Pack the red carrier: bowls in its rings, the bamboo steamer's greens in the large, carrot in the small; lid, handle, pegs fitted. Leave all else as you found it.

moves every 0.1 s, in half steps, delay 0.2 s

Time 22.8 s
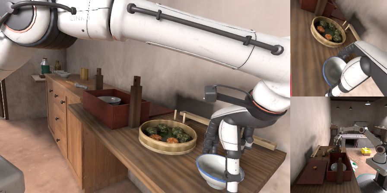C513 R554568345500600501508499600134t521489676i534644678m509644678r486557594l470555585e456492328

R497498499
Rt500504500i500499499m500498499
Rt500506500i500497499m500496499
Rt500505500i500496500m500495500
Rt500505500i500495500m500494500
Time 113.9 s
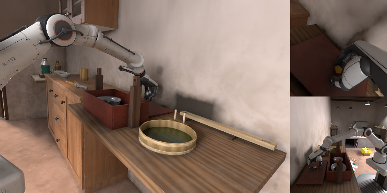C513 R505573507500600501559499580044t521534676i534599678m509599678r486557594l470556585e427489395

Rt500505500i499496500m500494499
Ri500496500m500495500
Rt500504500i500496500m500496500
Rt500504500i500496500m500496500
Ri500496500m500501500
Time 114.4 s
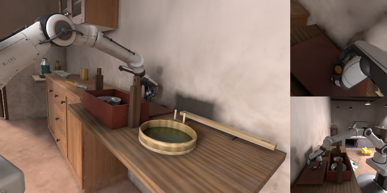C513 R505572507501600501559499580034t521538676i534595678m509594678r486557594l470556585e427489395

Rt500504500i500496500m500501500
Rt500504500i500496500
Rt500504500i500501500
Rt500504500i500501500
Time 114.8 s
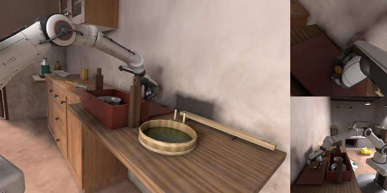C513 R505572507501600501559499580027t521544676i534591678m509594678r486557594l470556585e427489395

Rt500504500
Rt501507498i499494499m500495499r500500499l500500499
Rt501516494i499489497m499490496r500500496l500500496
Rt502524491i498486496m499487495l501500496
Rr500500496l501501496
Rt502519494i498491497m500491497r500500496l501501496
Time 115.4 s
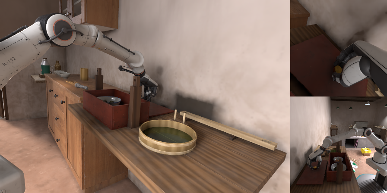C513 R505573507500600501559499580022t521547676i534589678m509592677r486557591l470556582e427489395

Rr500500496
Rr500501496l500501497
Rr499501496l500501497
hold
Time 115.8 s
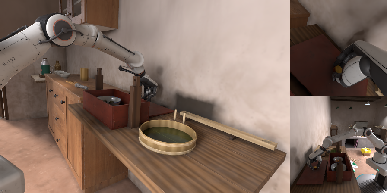C513 R505573507501600501559499581021t521548676i534589678m509592677r486557586l470557578e427489395

Rr499501497l500501497
hold
R499496498r500502498l500501498
hold
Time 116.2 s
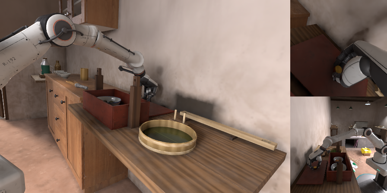C513 R505573507501600501559499580021t521548676i534589678m509592677r486558582l469558574e427489395

Rr500502498
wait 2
R501470497
R503440497
R509412494t502522493i498489497m500489496
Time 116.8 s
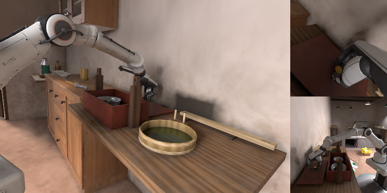C513 R505573507501600501559499580021t521548676i534589678m509592677r486560579l469559572e427489395

R508402488t503525491i498487496m500488495
R504400477t503528490i498486496m499486495
R491410462498498501500
R472432447t503527490
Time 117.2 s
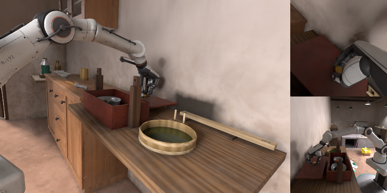C513 R507557505501600501559499580021t521548676i534589678m509592677r486560579l469559572e427487393

R458456437m500486494
R455478441
R462492455
R478502477
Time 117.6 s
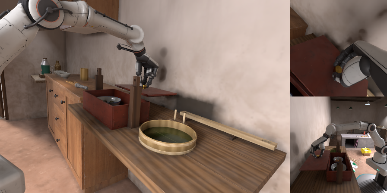C513 R502542495501600501559499581020t521549676i534588678m508592678r486560579l469559572e421476384

hold
R499498498
hold
R496496495
